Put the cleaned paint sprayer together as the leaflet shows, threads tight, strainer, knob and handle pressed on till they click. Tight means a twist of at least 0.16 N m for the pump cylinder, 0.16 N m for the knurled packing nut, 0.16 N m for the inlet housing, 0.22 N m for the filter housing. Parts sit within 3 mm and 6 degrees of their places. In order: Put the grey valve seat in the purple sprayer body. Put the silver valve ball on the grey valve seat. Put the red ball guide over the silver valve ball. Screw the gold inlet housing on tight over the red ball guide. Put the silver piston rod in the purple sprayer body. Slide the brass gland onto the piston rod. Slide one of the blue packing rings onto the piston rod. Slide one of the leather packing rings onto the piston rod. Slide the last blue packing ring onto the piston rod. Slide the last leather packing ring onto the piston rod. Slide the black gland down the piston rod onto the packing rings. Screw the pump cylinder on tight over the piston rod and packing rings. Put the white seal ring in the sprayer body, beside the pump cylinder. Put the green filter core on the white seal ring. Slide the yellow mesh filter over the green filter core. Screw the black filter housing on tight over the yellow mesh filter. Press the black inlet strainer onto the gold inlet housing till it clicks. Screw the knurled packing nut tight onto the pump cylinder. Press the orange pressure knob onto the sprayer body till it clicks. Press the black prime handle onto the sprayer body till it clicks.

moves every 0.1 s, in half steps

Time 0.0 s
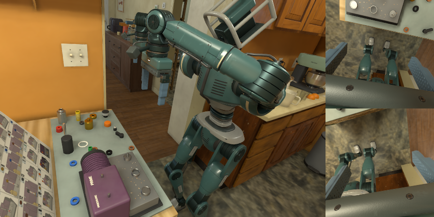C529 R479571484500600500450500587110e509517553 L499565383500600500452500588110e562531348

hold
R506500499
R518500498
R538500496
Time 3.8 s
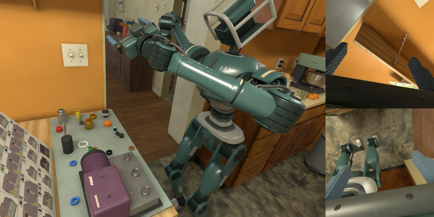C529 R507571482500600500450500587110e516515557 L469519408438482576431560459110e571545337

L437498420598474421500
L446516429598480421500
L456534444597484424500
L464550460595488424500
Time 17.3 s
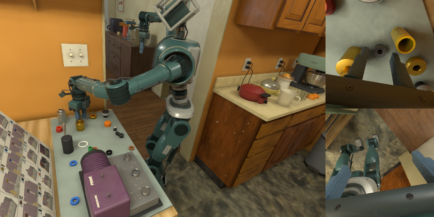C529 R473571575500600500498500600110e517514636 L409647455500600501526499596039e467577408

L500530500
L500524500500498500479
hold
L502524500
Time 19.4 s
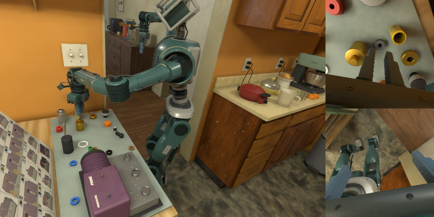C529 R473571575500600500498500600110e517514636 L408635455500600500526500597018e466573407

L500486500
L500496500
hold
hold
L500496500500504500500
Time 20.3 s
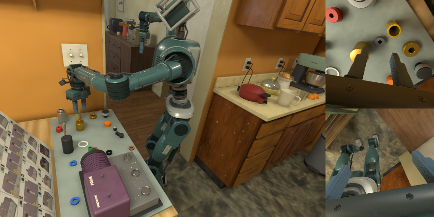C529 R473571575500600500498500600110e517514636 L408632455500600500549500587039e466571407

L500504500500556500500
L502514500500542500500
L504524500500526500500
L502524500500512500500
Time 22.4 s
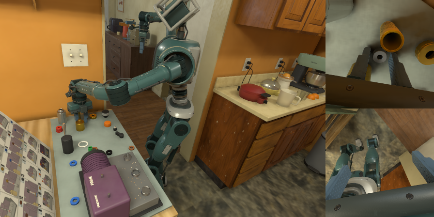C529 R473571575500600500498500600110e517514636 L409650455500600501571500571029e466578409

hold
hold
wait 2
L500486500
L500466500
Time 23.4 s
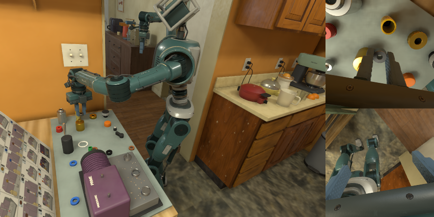C529 R473571575500600500498500600110e517514636 L410635453499600500569500573021e468572405

L555462434500476498500
L564480423500476498500e572478436
L570488420500474500500e582480437
L570488420500474500500e587478443
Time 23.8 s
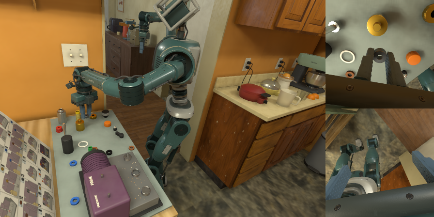C529 R473571575500600500498500600110e517514636 L423629438499600500554500584021e483567392

L570490420500472498500
L570490418500472498500
L570490418500472498500
L570488418500472500500
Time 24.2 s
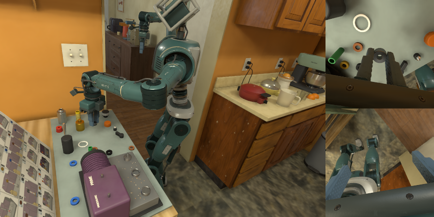C529 R473571575500600500498500600110e517514636 L438627421500600500536500593021e503563383

L570488420500472500500
L570488420500472498500
L570490418500474498500
L570490418500474500500
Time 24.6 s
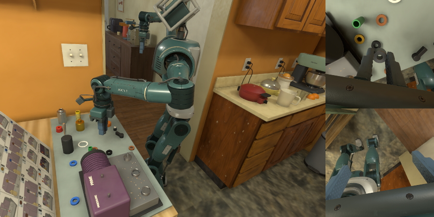C529 R473571575500600500498500600110e517514636 L453624404500600500516500599021e524558380

L570490420498470500500
L570494420498466498500
L570502420500468498500
L570508418500474500500e568488517
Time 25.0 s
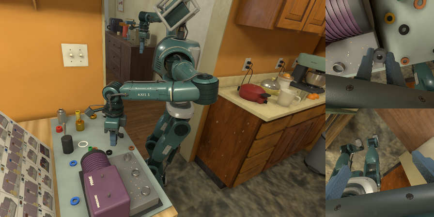C529 R473571575500600500498500600110e517514636 L469623387500600500494500600021e542553382

L570512418500476500500
L570514420500474500500
L572514420498472498500
L570512420498472500500
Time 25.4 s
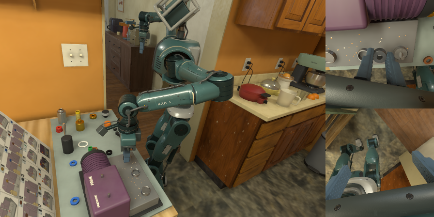C529 R473571575500600500498500600110e517514636 L484626370500600500475500597021e554550387

L570512420500472500500
L568514423500472500500
L559512432498476500500e521506510
L549508445498480500500
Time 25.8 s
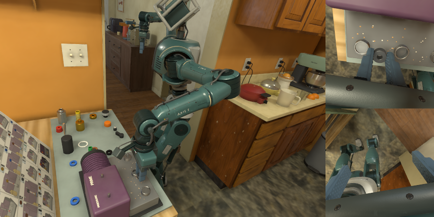C529 R473571575500600500498500600110e517514636 L498629355500600500456500590021e560550390

L534504462500486500500
L522502476500492498500
L509502489
hold
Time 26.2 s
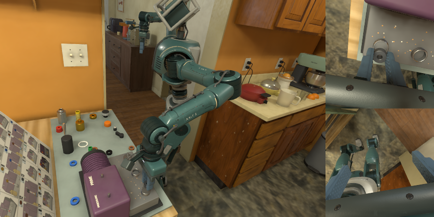C529 R473571575500600500498500600110e517514636 L503629349500600500450500587021e561550390

hold
hold
L498512500
L496522502500498502500
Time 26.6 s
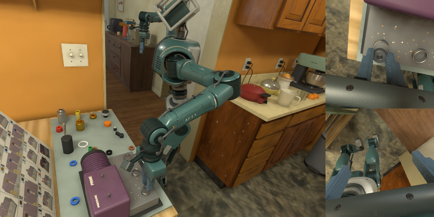C529 R473571575500600500498500600110e517514636 L503631349501600500450501587021e560550390

L496524500
L498520500
L500516500
L500514502
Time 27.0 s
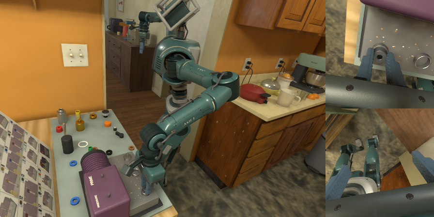C529 R473571575500600500498500600110e517514636 L503635349500600500449500586021e559551389

hold
hold
hold
L500502500502500500515
L500502500502500500514
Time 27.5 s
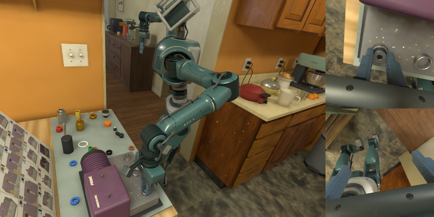C529 R473571575500600500498500600110e517514636 L502636349500600501449499586027e559551389

hold
hold
L500492500
L498478504
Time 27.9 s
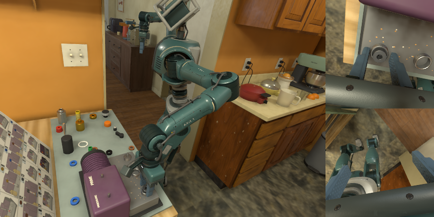C529 R473571575500600500498500600110e517514636 L502636349500600501449499586035e559551389

L490468523500506500496
L475466551500514500500
L464472576500520500500
L457482591500524500500e506498503
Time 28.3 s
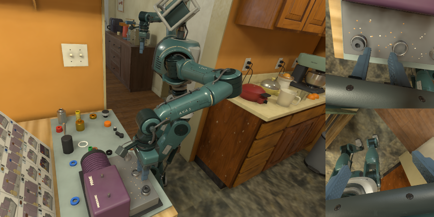C529 R473571575500600500498500600110e517514636 L497629361500600500459500591031e561549390

L456490597500526500500
L454494597500526500500
L454496597502526500500
L454498597502526500500
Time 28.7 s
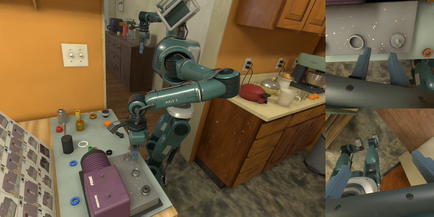C529 R473571575500600500498500600110e517514636 L487627382500600500477500597031e559549389

L454500597500526500500e464512482
L454504597500526500500e456518478
L454508597502526500500
L456514597502526500500
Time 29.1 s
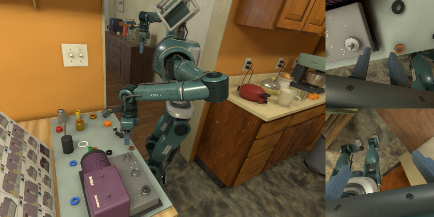C529 R473571575500600500498500600110e517514636 L477628402500600500496500600031e549551385

L454518597502526500500
L454522597500524500500
L456522595500524500500
L456522595500526502500
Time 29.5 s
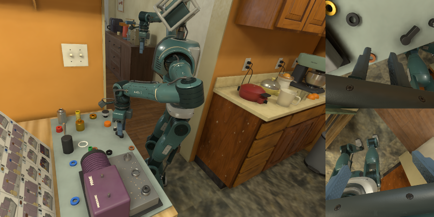C529 R473571575500600500498500600110e517514636 L467633422500600500515500599031e529557380

L456522595502526502500
L456522595502524500500
L459520587500522500500e394534521
L465518574500520500500e408524526
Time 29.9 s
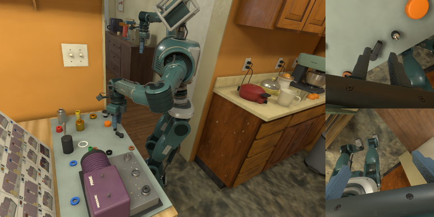C529 R473571575500600500498500600110e517514636 L458637441500600500532500595031e506565382

L474512555500516500500
L484508536500510500500
L492504519
L497502508502502502500
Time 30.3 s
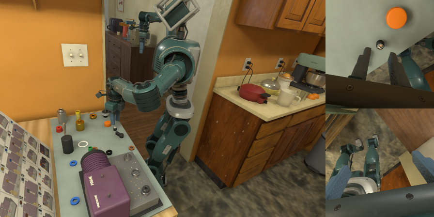C529 R473571575500600500498500600110e517514636 L455639448500600500538500593031e495568386

hold
hold
L500512500
L500526500
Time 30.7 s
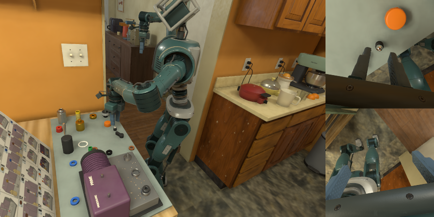C529 R473571575500600500498500600110e517514636 L455640448500600501538499592031e495569386

L500536500
L500536498
L500528498
L500518500
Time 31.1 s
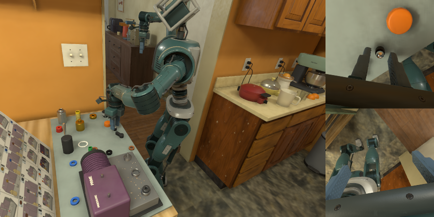C529 R473571575500600500498500600110e517514636 L455647448500600501538499592031e494571387

hold
L500502500
hold
L500500500500500500478
hold
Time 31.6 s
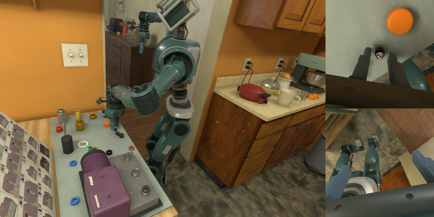C529 R473571575500600500498500600110e517514636 L455648448500600501538499592030e494571387

hold
hold
hold
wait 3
L500484500
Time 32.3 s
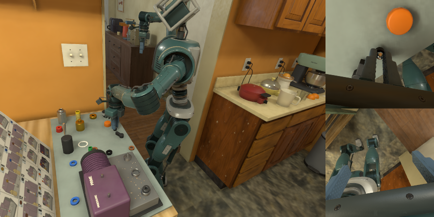C529 R473571575500600500498500600110e517514636 L455648448500600501538499592012e494572387

L500466498
L507440485500496500500
L515426468498492500500
L528440439500484500500
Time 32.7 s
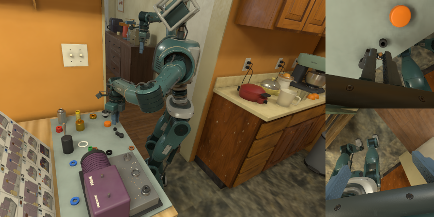C529 R473571575500600500498500600110e517514636 L456639446500600501536499593012e499567384

L541466413500478500500
L548482399500474500500
L548486399500472500500
L548486399500472498500
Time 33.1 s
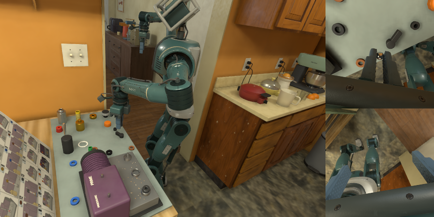C529 R473571575500600500498500600110e517514636 L466631426499600501518499598012e524559380

L548486399500472498500e607470509
L548486399500474500500e600474518
L548486399500474500500e593474523
L548486399498476498500e581478524
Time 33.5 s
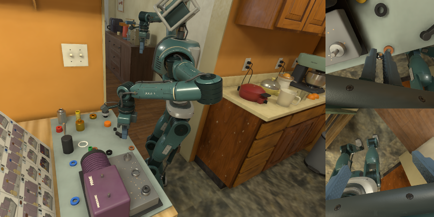C529 R473571575500600500498500600110e517514636 L476628404499600501499499600012e546552384

L548488399498476498500e569484525
L548494397500472500500e559488524
L548498397500468500500e542490520
L548502399500470500500e534494517
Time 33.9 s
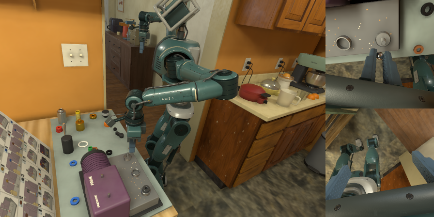C529 R473571575500600500498500600110e517514636 L486626383499600501478499598012e558549389

L548504399498474498500
L548504399498474500500
L546506401498474500500
L543506411500476500500
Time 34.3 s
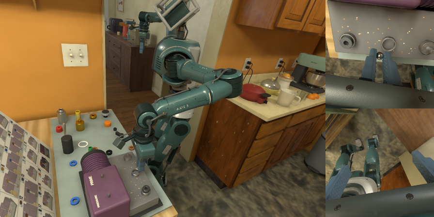C529 R473571575500600500498500600110e517514636 L496627361499600500460499592012e562549391

L535504426500482500500e496510496
L523502447498488500500e496510496
L515500468498492498500e498506498
L507500485
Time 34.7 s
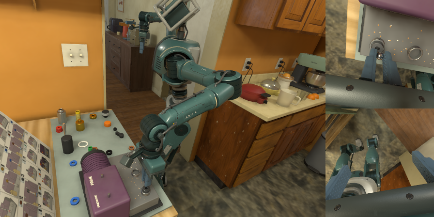C529 R473571575500600500498500600110e517514636 L502628350499600500451499587012e561550390

L502500496
hold
hold
L500510500
L500518500
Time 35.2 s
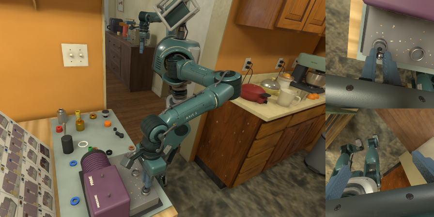C529 R473571575500600500498500600110e517514636 L502629349500600500450500587012e561550390

L500520500
L502518500
L500516500
L500512502
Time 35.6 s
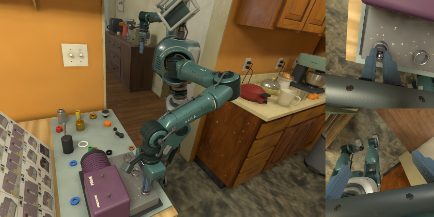C529 R473571575500600500498500600110e517514636 L503633349500600500450500587012e560551390

L500506500
L500502500
hold
hold
L500502500500500500513
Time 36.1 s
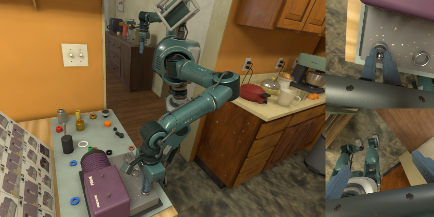C529 R473571575500600500498500600110e517514636 L503633349500600500450500587012e560551389

hold
hold
hold
L498492502
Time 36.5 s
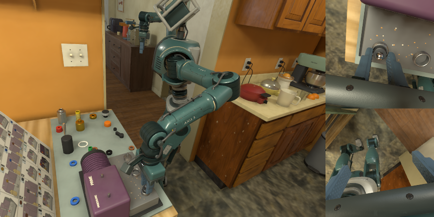C529 R473571575500600500498500600110e517514636 L503634349500600500450500587025e560551389

L496476502
L481462514500500500516
L459454532500502500500
L435458551500504500500
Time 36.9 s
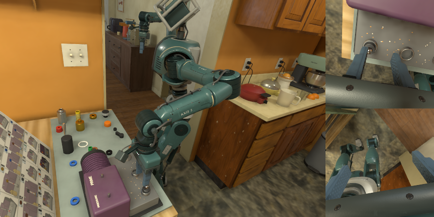C529 R473571575500600500498500600110e517514636 L496625354500600500451500587041e560550390

L420466561500506500500
L414476565502506500500
L414482567502506500500e454518479
L412488567500506500500e443518478
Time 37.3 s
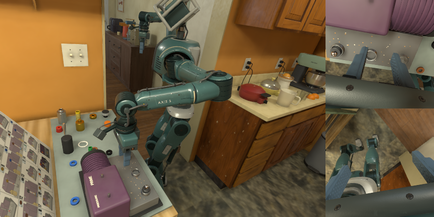C529 R473571575500600500498500600110e517514636 L481621366500600500454500589041e552551386

L410494568500506500500e435514479
L410500568500506500500e427518479
L412502567500506500500
L410502568500506502500
